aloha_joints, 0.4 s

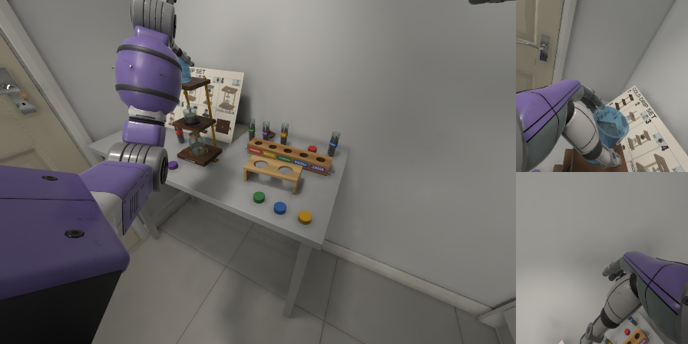R joints 131 21 -58 135 -150 94 -30, 443 93 484, 44 89 -14, 89 -43 15, 96, tips 15 -12 123, 21 106 124, 4 106 125, -13 107 122. L joints 83 49 17 87 -7 -92 87, 516 686 342, 74 32 -59, 40 -92 1, 76, tips 15 1 124, 24 -91 126, 7 -90 125, -10 -40 63. Torso joints 317. Base. Camera 180 57 450, 58 52 -63, 66 -75 0
[1.451, 0.859, 0.296, 1.510, -0.129, -1.608, 1.521, 0.79, 0.015, 0.001, 0.124, 0.024, -0.091, 0.126, 0.007, -0.090, 0.125, -0.010, -0.040, 0.063, 2.288, 0.370, -1.019, 2.356, -2.613, 1.641, -0.516, 1.00, 0.015, -0.012, 0.123, 0.021, 0.106, 0.124, 0.004, 0.106, 0.125, -0.013, 0.107, 0.122, 0.317, 0.000, 0.000, 0.000]

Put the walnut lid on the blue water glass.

[1.343, 0.866, 0.406, 1.688, -0.101, -1.718, 1.480, 0.76, 0.015, -0.003, 0.124, 0.023, -0.091, 0.126, 0.007, -0.091, 0.125, -0.010, -0.040, 0.065, 2.288, 0.370, -1.019, 2.356, -2.613, 1.641, -0.516, 1.00, 0.015, -0.012, 0.123, 0.021, 0.106, 0.124, 0.004, 0.106, 0.125, -0.013, 0.107, 0.122, 0.317, 0.000, 0.000, 0.000]
